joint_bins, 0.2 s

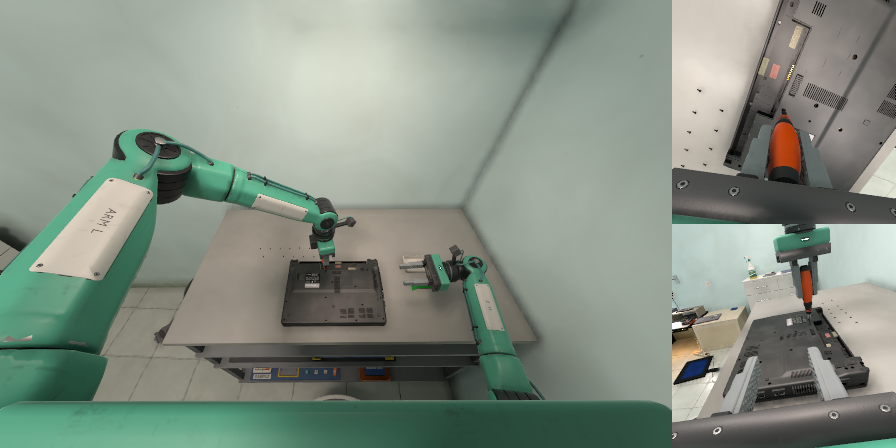R joints 10 18 6 78 -81 99 -90, 525 -229 119, 0 99 -12, 100 1 0, 50. L joints 95 11 -129 86 99 -53 173, 586 36 125, 0 1 -100, -98 -22 0, 26. Torso joints 769. Base. Head 0 46. Camera 135 -1 761, 69 0 -72, 0 -100 0

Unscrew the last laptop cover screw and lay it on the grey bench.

128 128 128 129 128 128 129 116 131 129 127 130 130 129 124 0 127 128 128 128 128 128
